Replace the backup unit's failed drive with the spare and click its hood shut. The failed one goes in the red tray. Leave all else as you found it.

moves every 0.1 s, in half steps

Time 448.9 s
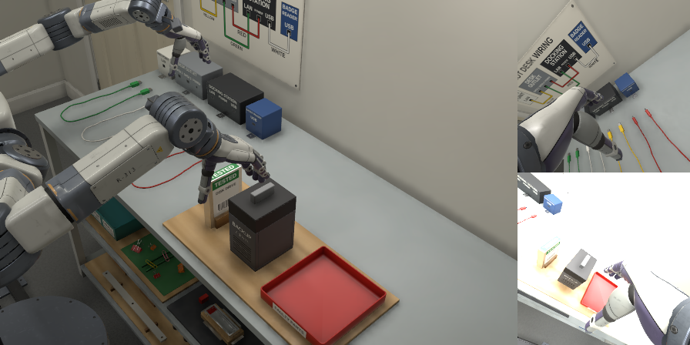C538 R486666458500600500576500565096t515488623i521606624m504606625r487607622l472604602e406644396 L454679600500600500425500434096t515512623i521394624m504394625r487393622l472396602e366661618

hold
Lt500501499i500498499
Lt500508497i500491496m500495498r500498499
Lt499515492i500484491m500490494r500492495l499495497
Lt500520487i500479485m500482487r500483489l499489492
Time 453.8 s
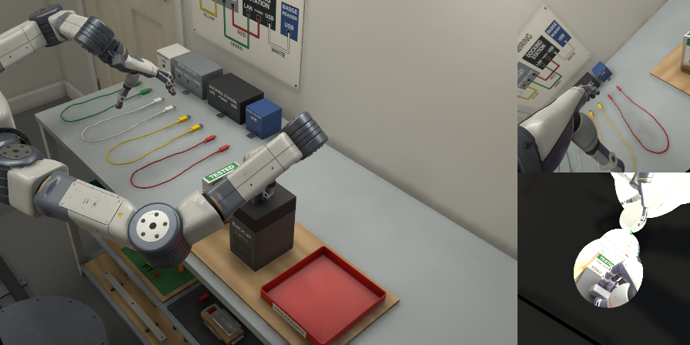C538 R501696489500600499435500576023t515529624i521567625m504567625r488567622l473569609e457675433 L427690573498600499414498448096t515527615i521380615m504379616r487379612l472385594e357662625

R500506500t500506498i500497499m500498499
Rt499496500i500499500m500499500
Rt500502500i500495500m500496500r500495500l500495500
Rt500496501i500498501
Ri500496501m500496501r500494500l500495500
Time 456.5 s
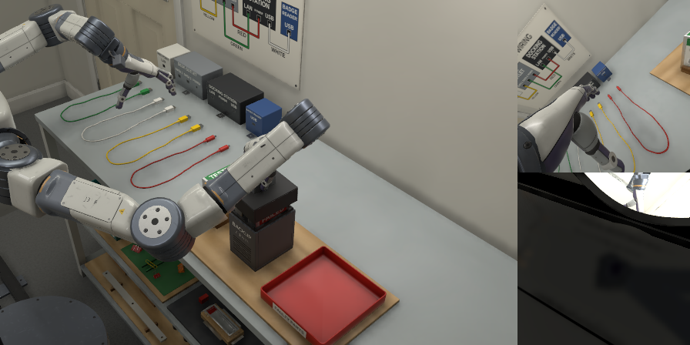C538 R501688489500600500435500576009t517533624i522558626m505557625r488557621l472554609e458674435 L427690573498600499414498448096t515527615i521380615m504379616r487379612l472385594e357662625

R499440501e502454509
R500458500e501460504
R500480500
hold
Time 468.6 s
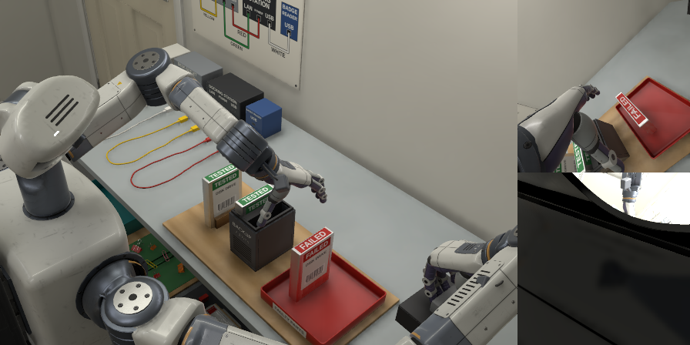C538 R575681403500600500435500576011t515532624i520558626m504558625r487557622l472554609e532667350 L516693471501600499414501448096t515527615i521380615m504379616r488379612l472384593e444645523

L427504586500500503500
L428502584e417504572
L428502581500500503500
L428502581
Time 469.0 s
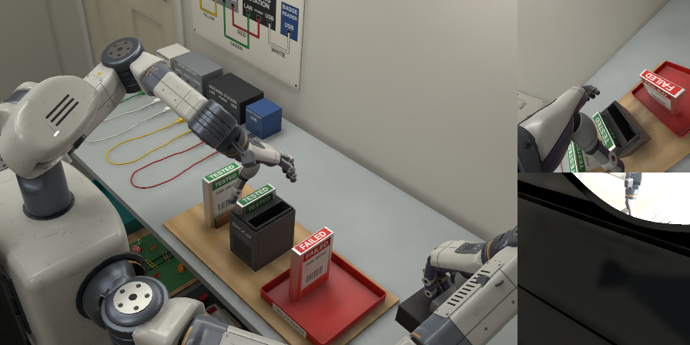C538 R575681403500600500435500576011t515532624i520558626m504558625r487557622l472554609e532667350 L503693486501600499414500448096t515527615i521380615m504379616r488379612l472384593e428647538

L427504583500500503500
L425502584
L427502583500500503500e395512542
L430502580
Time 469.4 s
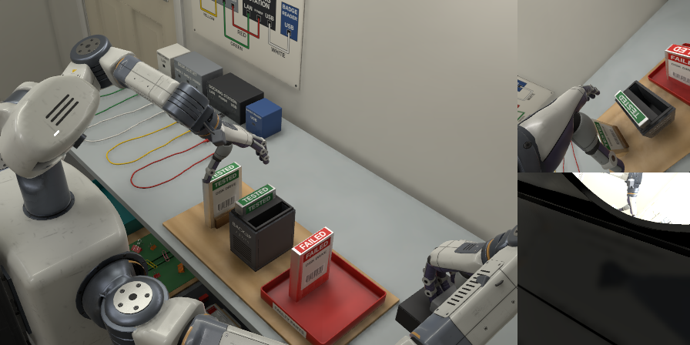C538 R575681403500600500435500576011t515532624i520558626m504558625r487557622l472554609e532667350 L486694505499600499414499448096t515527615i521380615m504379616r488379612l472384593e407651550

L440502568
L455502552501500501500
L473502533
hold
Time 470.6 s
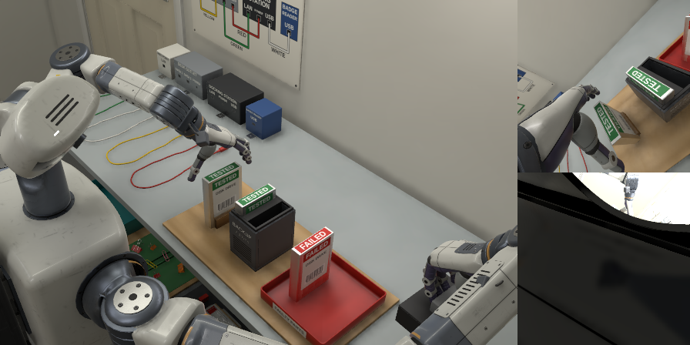C538 R575681403500600500435500576011t515532624i521558626m504558625r487557622l472554609e532667350 L478703515497600499414497448096t515527615i521380615m504379616r488379612l472384593e392658555

L500526500e499506501
L500524500
L500514500
L500506500
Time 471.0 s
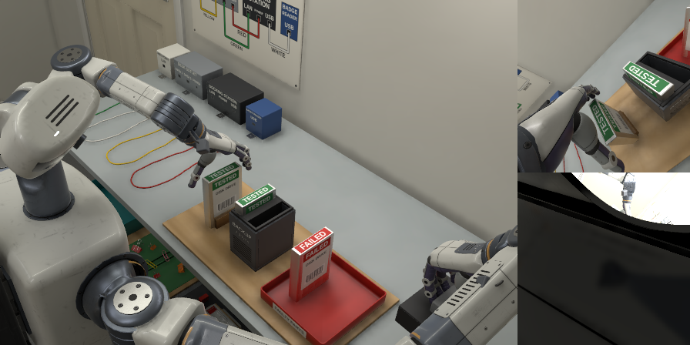C538 R575681403500600500435500576011t515531624i522557625m504558625r487557622l472554609e532667350 L478707515497600499414497448096t515527615i521380615m504379616r488379612l472384593e392659555

hold
Lt500498502i500505504m500505504r500505504l500506505
Lt500489507i500511508m500511508r500511508l500512509
Lt500489507i500512508m500512508r500511507l500511508
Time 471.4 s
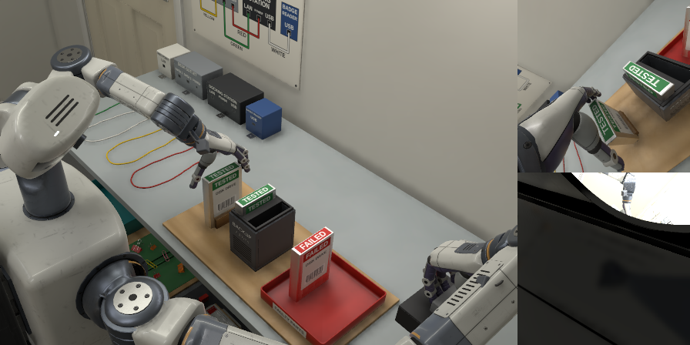C538 R575681403500600500435500576011t515531624i522557625m504558625r487557622l472554609e532667350 L478707515497600499414497448096t515521619i521386621m504387622r488386618l472394601e392659555

Lt500491504i500515506m500513505r500512506l500513508
Lt500487504i500516504m500501500r500512503l500510505
Lt500486503r500511501l500511505
Lt500490502i500513500m500498499r500497499l500512502
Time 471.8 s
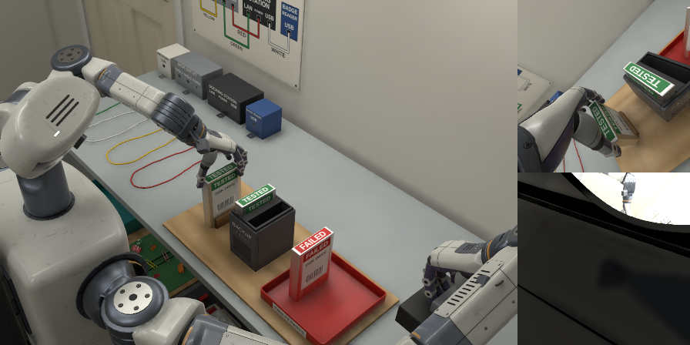C538 R575681403500600500435500576011t515531624i522557625m504558625r487557622l472554609e532667350 L478707515498600499414498448094t515506624i521404626m504389623r487396620l473409609e392659555

Lt500502499i500511499l500506501
L499500499t500510498i500510500l500504500
Lt500492501i500501500m500503500r500499500l500492498
Lt501471502i500507501m500508502r500502501l500489497
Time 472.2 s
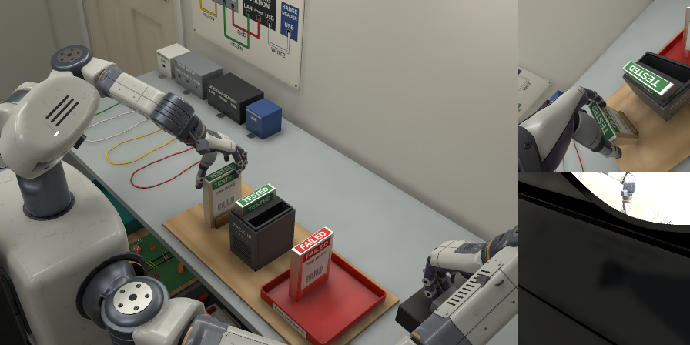C538 R575681403500600500435500576011t515531624i522557625m504558625r487557622l472554609e532667350 L478707515497600499414497448088t515504625i521414625m504388623r487390620l473411608e392659555

Lt502454499i499515499m500513502r500504501
Lt502457495i499518498m500515502r500506502
Lt501457493i499515498m501522504r501508502l500501501
Li499509498m502525504r502509502l500503502
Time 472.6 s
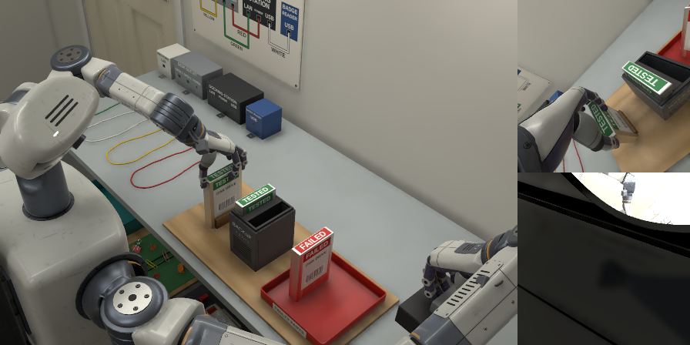C538 R575681403500600500435500576011t515531624i522557625m504558625r487557622l472554609e532667350 L478707515497600499414497449075t516496625i521426625m502386623r486389620l472405607e392659555

Li499507499r502510503
Lt500459493i499506499
Lm503525503
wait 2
L501486501
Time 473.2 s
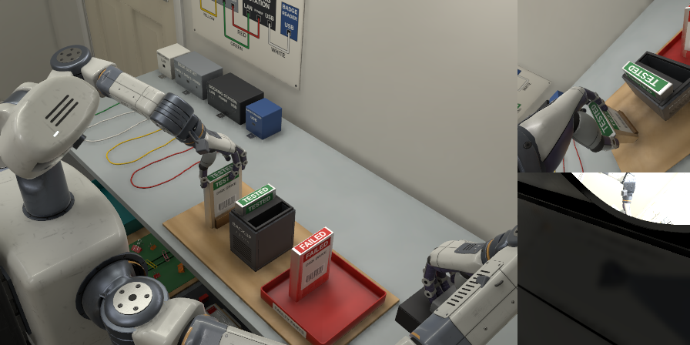C538 R575681403500600500435500576011t515531624i522557625m504558625r487557622l472554609e532667350 L478707515497600499414497448075t516496625i521426625m502386623r486389620l473409608e392659555

L501470501
L500442500t499459493r503511503
L499416499
L499398499
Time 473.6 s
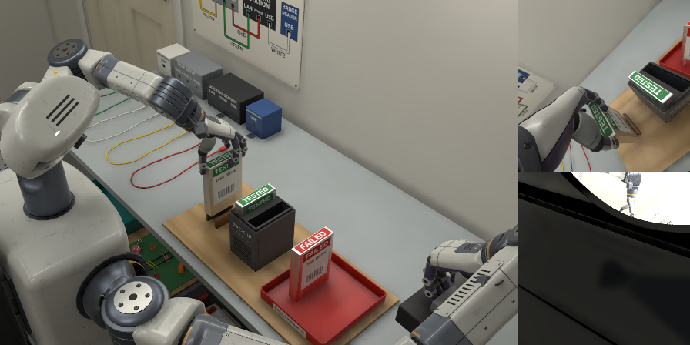C538 R575681403500600500435500576011t515531624i522557625m504558625r487557622l472554609e532667350 L478695515497600499414497448075t515496625i521426625m502386623r487389620l473409608e392655554

L500392500e499446487
L503388497e505444485
L508390490e515444481
L524400473501500501500e539444475
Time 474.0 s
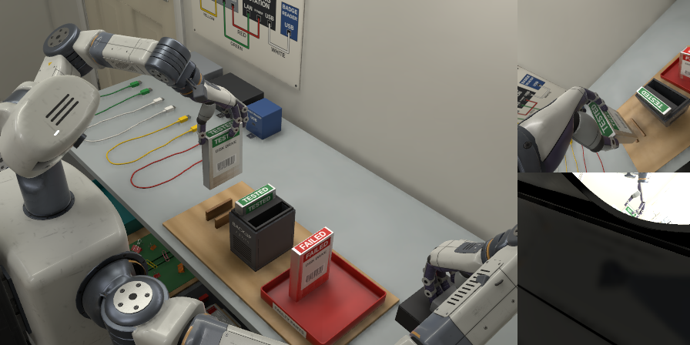C538 R575681403500600500435500576011t515531624i522557625m504558625r487557622l472554609e532667350 L479673514497600499415497448075t515496625i521426625m502386623r487389620l473409608e393645551

L542414457503500503500e564442466
L560444438504502507500e586448457
L570468425505502509500e597456449
L575488421504502510500t499459493m504526503r503512503e602464443
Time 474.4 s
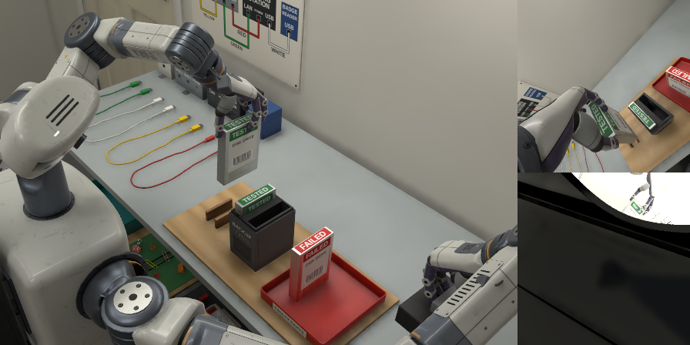C538 R575681403500600499435500576011t515531624i522557625m504558625r487557622l472554609e532667350 L491663501492600501414494449075t515496625i521426625m503386623r487389620l473409608e409634542

L575494421504502507500e596470437
L573500423504502507500e591478434
L569500427504502507500e582484433
Rt501518494 L555498442e564488442
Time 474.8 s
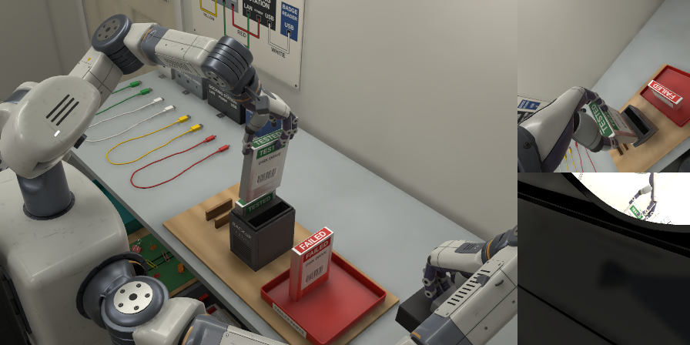C538 R575681403500600500435500576011t515531624i522557625m504558625r487557622l472554609e532667350 L505663485486599503414489450075t515496625i522427625m503386623r487389620l473409608e428629529

L539498459503500503500e540492458
L518496481e520496477
Le505498493
hold
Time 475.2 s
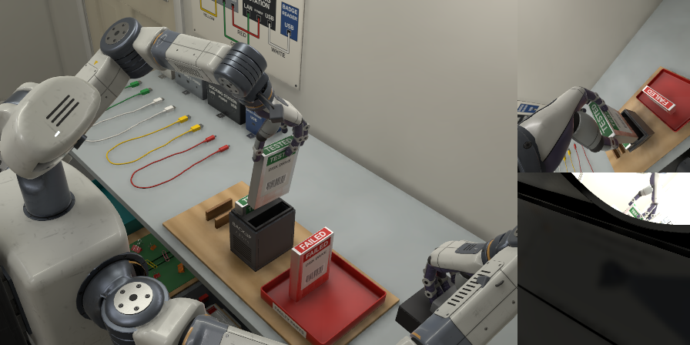C538 R575681403500600500435500576011t515531624i522557625m504558625r487557622l472554609e532667350 L509663481485599504414489450075t515496625i522427625m504386623r487389620l473409608e434629523

hold
hold
hold
hold
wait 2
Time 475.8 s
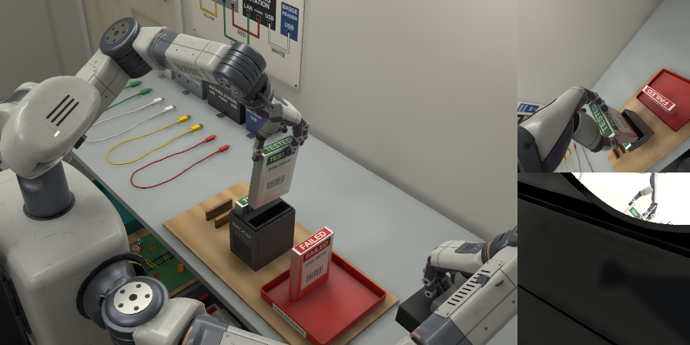C538 R575681403500600500435500576011t515531624i522557625m504558625r487557622l472554609e532667350 L509664482485599504414489450075t515496625i522427625m504386623r487389620l473409608e434629523

L497514497
L497532497503500500500
L497542497
L499536499
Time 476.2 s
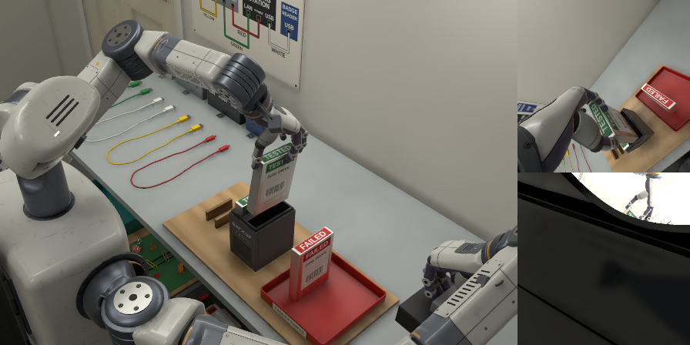C538 R575681403500600500435500576011t515531624i522557625m504558625r487557622l472554609e532667350 L508669481485599505414489450075t515496625i522427625m504386623r487389620l473409608e434631524

L499526499
L499516499
L500510497
L503506494
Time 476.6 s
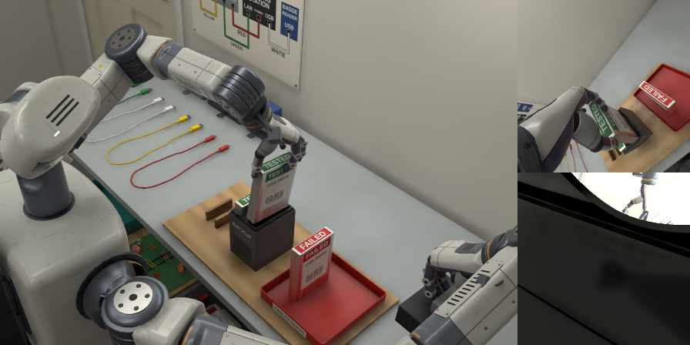C538 R575681403500600500435500576011t515531624i522557625m504558625r487557622l472554609e532667350 L508674481485599505414490450075t515496625i522427625m504386623r487389620l473409608e435633525

L505502493
L506500495t500459493i498505499m503525503r502513503
L504500499501500499500
L503502503e496496501
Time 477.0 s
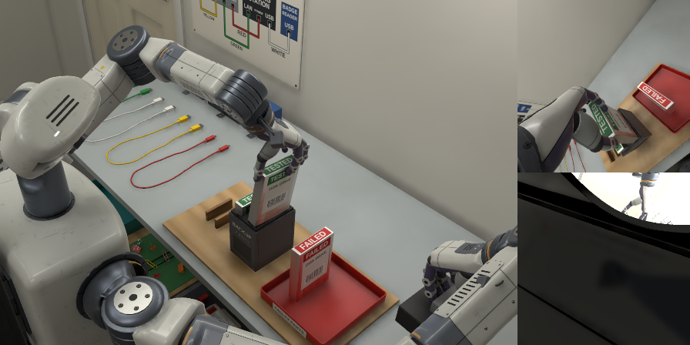C538 R575681403500600500435500576011t515531624i522557625m504558625r487557622l472554609e532667350 L509675480485599505414490450075t515496625i521427625m503386623r487389620l473409608e436634524

L494502503500500494500e490496509
L487504501500500492500e484498515
L483506499501500489500e482500516
L486506499502500490500
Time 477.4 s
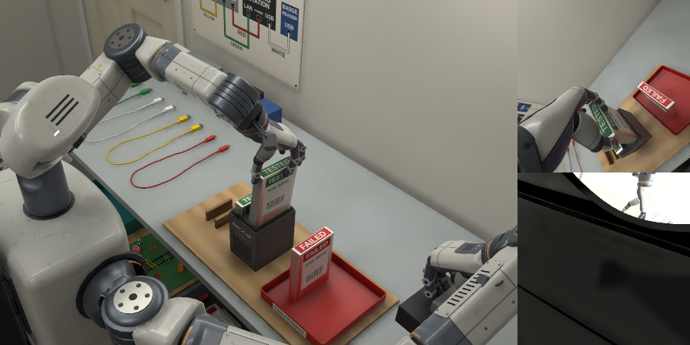C538 R575681403500600500435500576011t515531624i522557625m504558625r487557622l472554609e532667350 L508677481490599505414494450075t514496625i521427625m503386623r487389620l473409608e434634527

L492500500
hold
hold
L493506507496500496500
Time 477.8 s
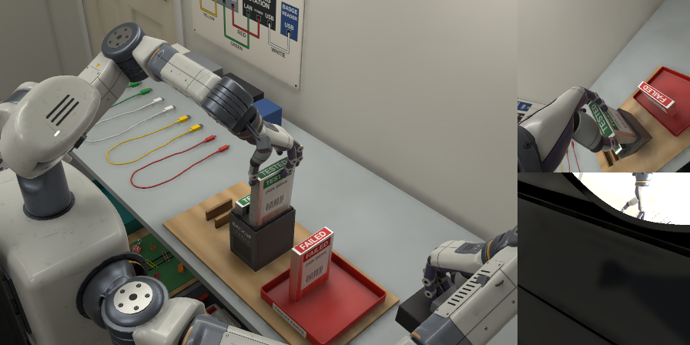C538 R575681403500600500435500576011t515531624i522557625m504558625r487557622l472554609e532667350 L507678481493600505414496450075t514496625i521427625m503386623r487389620l473409608e433634528

L487520512492500491500
L485534513492500491500
L490546509495500494500
L497560503497500497500
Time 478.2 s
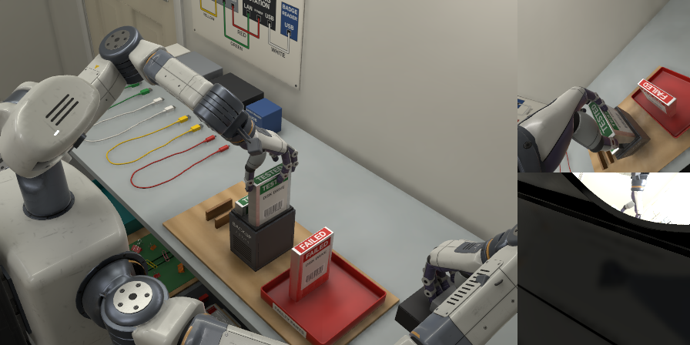C538 R575681403500600500435500576011t515531624i522557625m504558625r487557622l472554609e532667350 L505683483498600501413498450075t514496625i521427625m503386623r487389620l473409608e429639533

L500574500
L500576500e511532506
L500568500e510528505
L499546499e507522505
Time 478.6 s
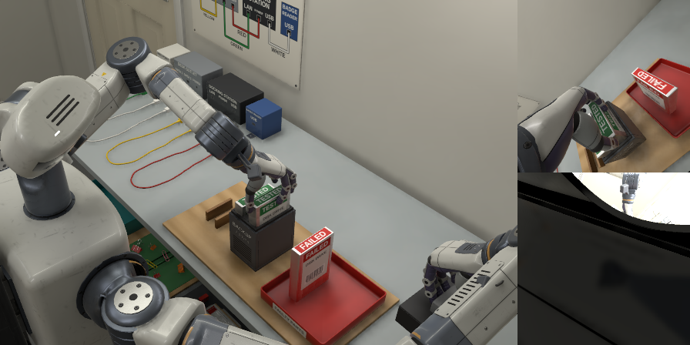C538 R575681403500600500435500576011t515531624i522557625m504558625r487557622l472554609e532667350 L505700483498600499414498450075t514496625i521427625m503386623r487389620l473409608e431646535

L499530499e504516504
L499518499e504506499
L499514499e503506500
Le501506501
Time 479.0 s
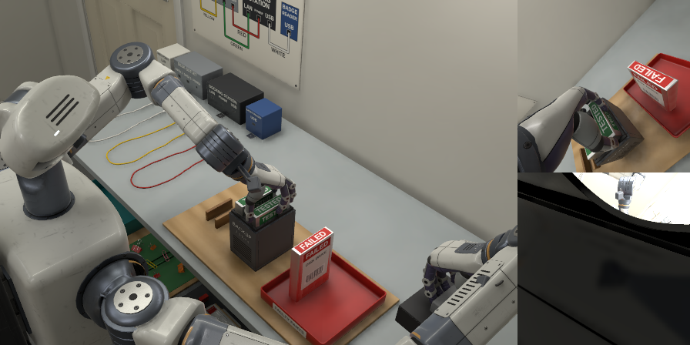C538 R575681403500600500435500576011t515531624i522557625m504558625r487557622l472554609e532667350 L505705483498600500414498450075t514496625i521427625m503386623r487389620l473409608e432649536

hold
Lt502459493i498504499m504524503
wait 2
L500504500t500479499i499502500m502512503r501506502l500499500
R497498503 L500502500t500501500i500501500m500501500r500501500l500499500
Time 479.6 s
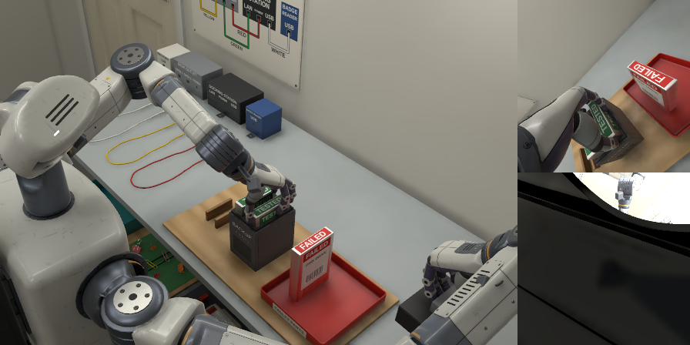C538 R575681403500600500435500576011t515531624i522557625m504558625r487557622l472554609e532667350 L505705483498600500413498450075t514496625i521426625m504386623r487389620l473408608e432649536

R485500516 Lt500502500i500498500m500498499r500498499l500498499
R470502535501498501500 Lt500504500i500496500m500496497r500496497l500497499
R451502556500496503500 Lt500510499i500482500m501493494r501493495l499490495
R434502573500496503500 L499496501t501519496i499460495m501486486r501485488l500483491
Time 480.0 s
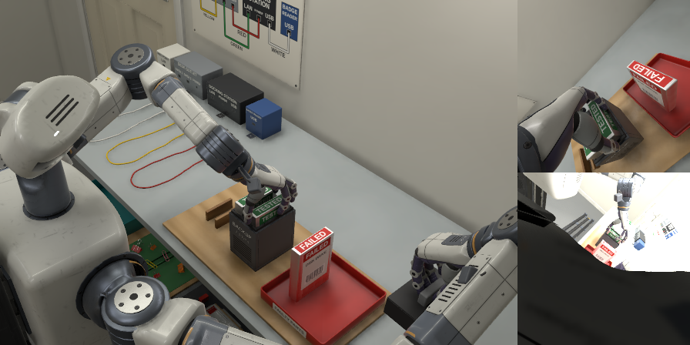C538 R570681409499600500434499575011t515531624i522557625m504558625r487557622l472554609e532668350 L505705482498600500413498450087t514502625i522420625m503381620r487384617l473405607e432649536

R427504583500496503500t502518494r501497499 L499480501t501523492i499458489m501489489r501488490l500480488
R427504586501494504500 L497460503t501518491i500473489m500492492e490474498
R425504587501494504500 L490436512i500491494m500498498r500495496e476464503
R424504586501496504500e510498529 L478424526t497504497m500501501r500498499l499496496e460462512
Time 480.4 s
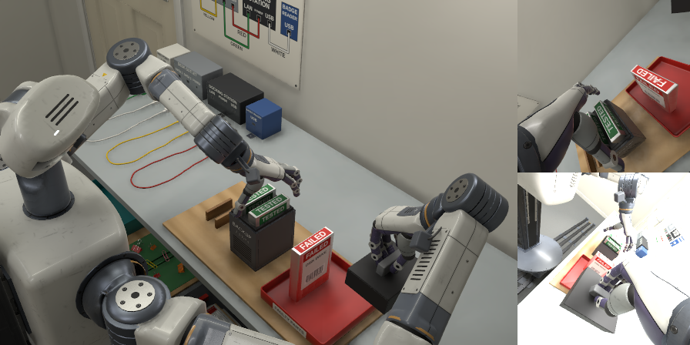C538 R555682427497600499431498573011t516532624i522557626m504558625r488557622l472554609e534669353 L504698483498600500413498450096t515526616i521379615m504369608r488371606l473388596e430645536

R422504587500496503500e512496535 L455438546t500501499m500504504r500502502l499496496e436478531
R422502587500496503500e514496542 L436464563m500507506r500507506e417496546
R425502587500496503500e515500549 L427484577m500508506r500508506e403506551
R425502587e515498552 L427488580e396510546
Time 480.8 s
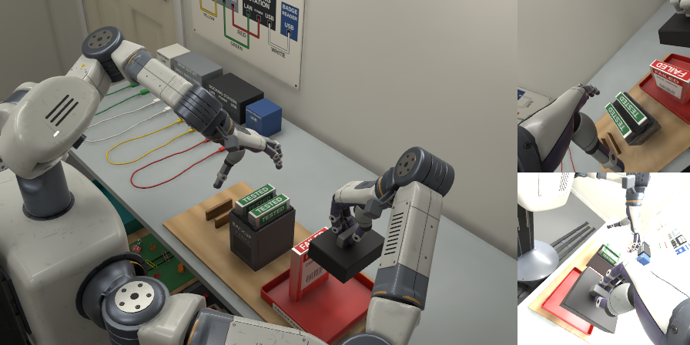C538 R539683445495600499429498571011t516532624i522557626m504558625r488557622l472554609e537669362 L493689496499600500414499450096t515527615i521379615m504376614r488376611l473386595e414643544

R425502584e512496554 L427490577e393516540
R422500584e511494560 L426488576m500501501e391520534
R422498584e510494564 L426488576e390522527
R424500586e508492571 L425490579e390526519
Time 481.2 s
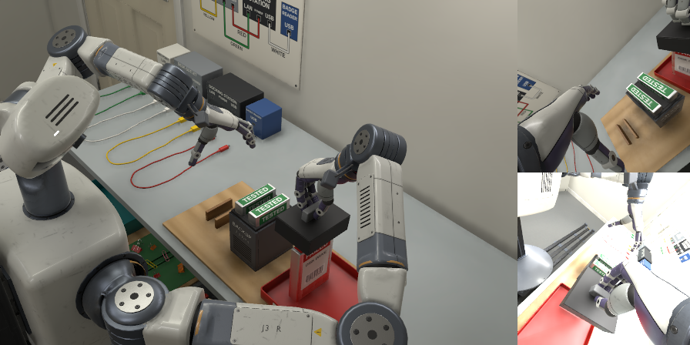C538 R526683460495600499429497570011t516532624i522557626m504558625r488557622l472554609e539667374 L480687510499600500413499450096t515526615i521379615m504379616r488379612l473386595e392646552

R425502584e505492574 L427492574e393528510
R425506584e501492578 L433490569l499496497e398526504
R425508581e496492579 L448492556
R430510577 L463494539l499497497
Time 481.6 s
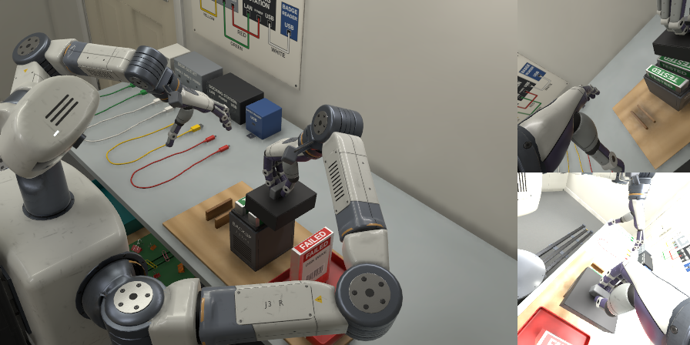C538 R509684480495600498429497570011t516532624i522557626m504558625r488557622l472554609e540666391 L465685526499600500413499450096t515526615i521379615m504379616r488379612l472384593e372652553

R443510562 L481498520
R461508543
R481504520
hold
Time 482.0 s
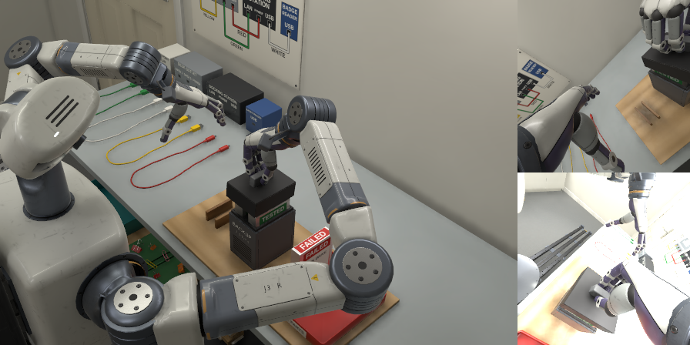C538 R500686490495600499429497570011t516532624i522557626m504558625r488557622l472554609e539665401 L462685529498600500413499450096t515526615i521379615m504379616r488379612l472383592e368653553

R500500500
hold
hold
hold
R503504497504504496500 L500498500
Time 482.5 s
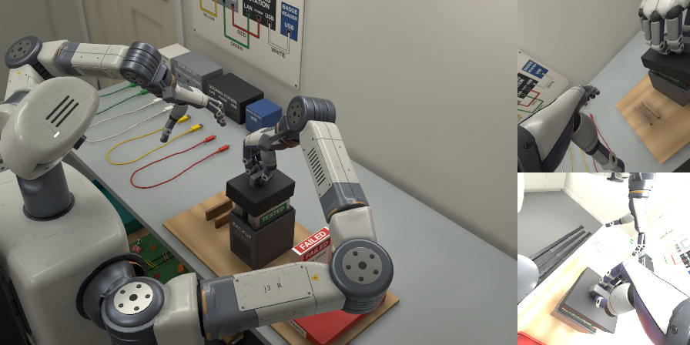C538 R500686490495600499429497570011t516532624i522557626m504558625r488557622l472554609e539665401 L462685529498600500413498450096t515526615i521379615m504379616r488379612l472382592e368653553

R506512495506508492500
R509526495504506496500
R509532495501504501500
R507530499501500504500
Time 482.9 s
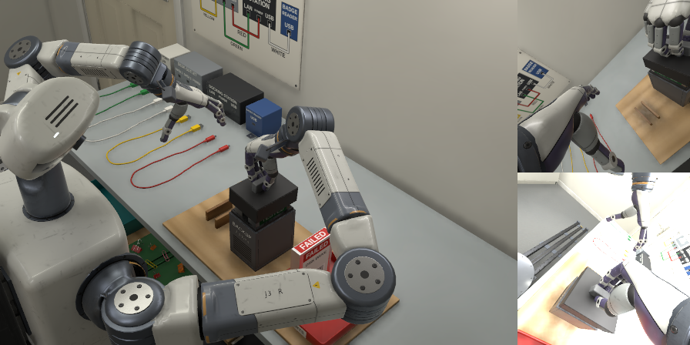C538 R502691489497600502432497573011t516532624i522557626m504558625r488557622l472554609e539668397 L462684529498600500413498450096t515526615i521379615m504379616r488379612l472382592e368653553

R506522500501500504500
R504516499501500504500
R501512499501500504500e502504490
R497508500
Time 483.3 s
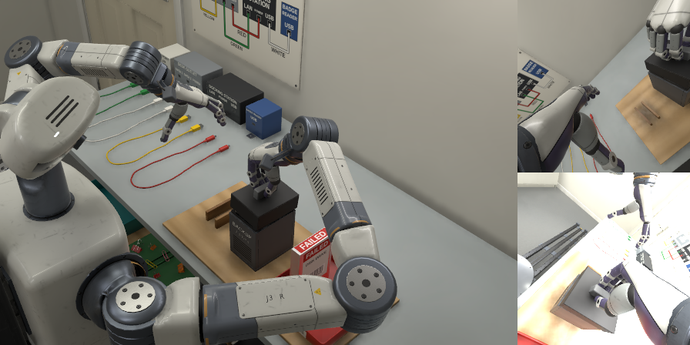C538 R502694489494600503432494573011t516532624i522557626m504558625r488557622l472554609e540670396 L462684529498600500413498450096t515526615i521379615m504379616r488379612l472382592e368653553

R493504501
R490504501499500496500
R491504502499500493500
R493506501498500491500t500518493r500498500
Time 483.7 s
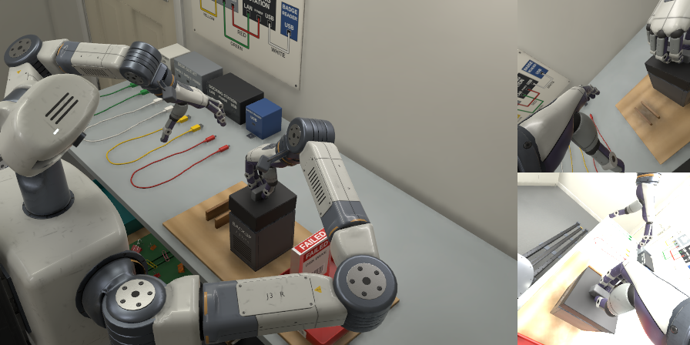C538 R501695489495600502432495573011t516532624i522557626m504558625r488557622l472554609e540670396 L462685529498600500413498450096t515526615i521379615m504379616r488379612l472382592e368653553

R493506501496500490500 L500500500
R496504501498500491500
R500504500
Rt501518494r501496499
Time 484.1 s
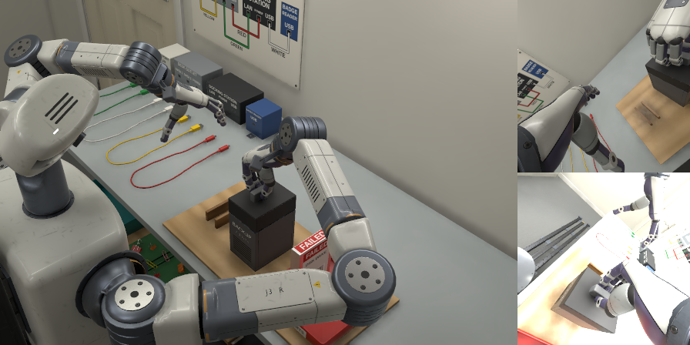C538 R501697490501600501432500573011t515532624i522557626m504558625r487557622l472554609e540668398 L462685529498600500413498450096t515526615i521379615m504379616r488379612l472382592e368653553

R501502499
hold
hold
R500506500t501522493i498485494
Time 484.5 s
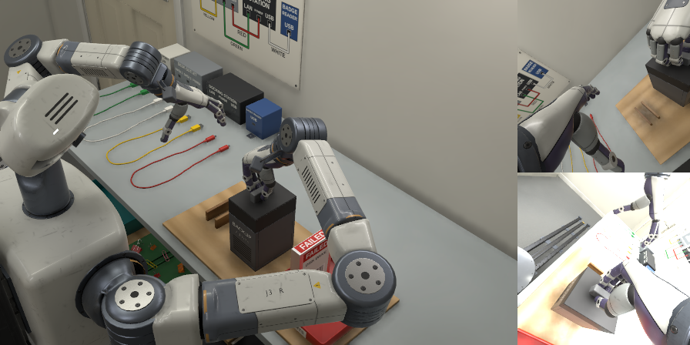C538 R501697490501600501432500573011t516531624i522557625m504558625r488557622l472554609e540668397 L462685529498600500413498450096t515526615i521379615m504379616r488379612l472382592e368653553

R500512500t501527490i498482492m501495498r500496498
R500516500t502527489
R501520501t502527489
hold
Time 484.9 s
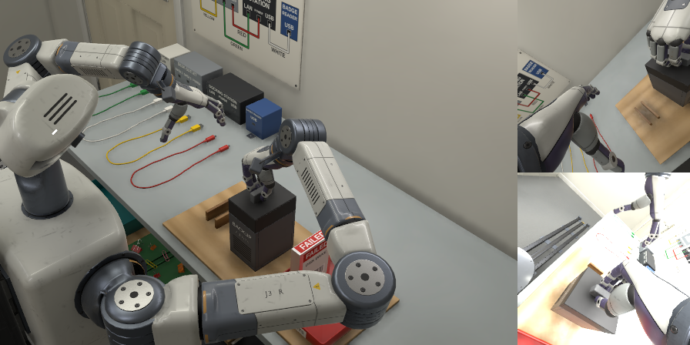C538 R500697489501600501432500573010t515532624i520557625m505557625r488556622l472554609e540669397 L462684528498600500413499450096t515526615i521379615m504379616r488379612l472382592e368653553

hold
R503510500
R501504501
R501498501
R501494501
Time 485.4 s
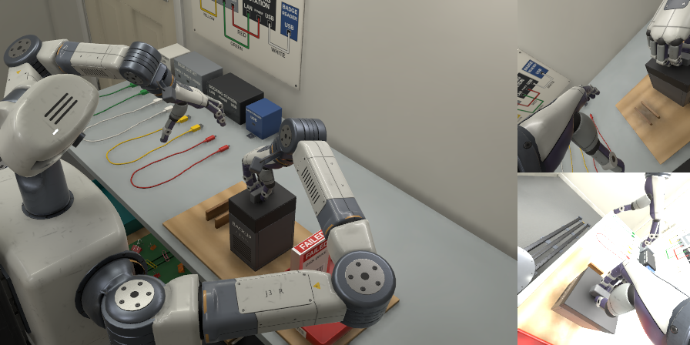C538 R501697490501600501432500573010t515532624i520557625m505557625r488556622l472554609e540669398 L462685529498600500414498450096t515526615i521379615m504379616r488379612l472382592e368653553

hold
hold
Rt501514496i500491497m500498499r500498499
Rt500501500i500499500m500499500r500499500
Rt500498500i500502500m500502500r500502500l500502500
